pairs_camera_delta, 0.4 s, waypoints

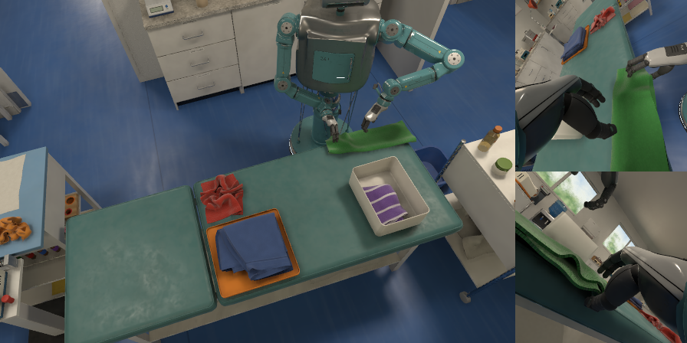R 419 -175 1921, 12 98 14, 1 14 -99, 55, tips 15 12 124, 21 81 125, 4 82 125. L 567 -237 1784, 14 48 87, 71 -66 25, 50, tips 15 -14 124, 22 -79 125, 4 -80 125. Base. Camera 2253, -7 -54 -84

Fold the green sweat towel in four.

R: position x=-14 y=+3 z=-2 rotation rx=+0.3 ry=+1.5 rz=+2.3 grip=-6 thumb thumb_x=+0 thumb_y=+4 thumb_z=+0 index index_x=+0 index_y=-2 index_z=+0 middle middle_x=+0 middle_y=-2 middle_z=+0 | L: position x=+0 y=+0 z=+0 grip=+1 thumb thumb_x=+0 thumb_y=+0 thumb_z=+0 index index_x=+0 index_y=+0 index_z=+0 | base forward=+0 left=+0 turn_left=+0.0
